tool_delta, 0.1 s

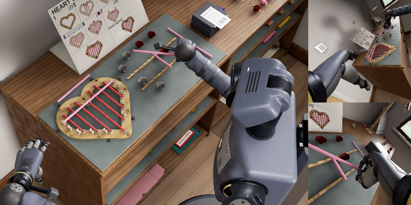R 187 1564 1282, -3 99 11, 20 -11 97, 0, tips 18 39 106, 19 57 108, 7 44 69, -10 41 61, -22 40 55. L -271 1373 685, 8 91 40, -8 40 -91, 96, tips 15 12 123, 21 -106 124, 4 -106 125, -13 -107 122, -28 -104 102. Camera 1621, 5 83 56, 100 -5 0

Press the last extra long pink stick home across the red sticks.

R534462498497503482501t501509496i501490495m500500500r500500500l500500500 L500500500
